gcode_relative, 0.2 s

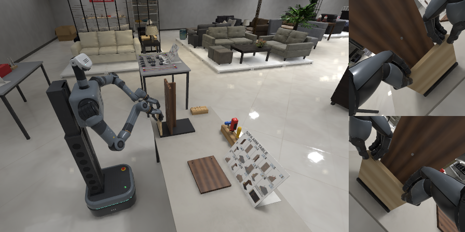R 544 -14 911, 14 3 -99, 97 19 14, 9, tips 17 34 124, 25 59 124, 6 59 124, -14 61 121. L 557 139 911, 13 -4 -99, -95 30 -14, 9, tips 17 -33 124, 25 -59 124, 6 -59 124, -14 -60 121. Base. Camera 308 -1284 1799, 24 80 -56, 95 -30 -1

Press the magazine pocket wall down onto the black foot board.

T1 G91 G1 X0.4 Y-0.1 Z-4.7 A0.0 B0.0 C0.0 S11.2
T1 M100 (index) 0.3 1.1 0.7
T2 G91 G1 X0.3 Y-0.2 Z-4.7 A0.0 B0.0 C0.0 S10.8
T2 M100 (middle) 0.0 -0.5 0.9
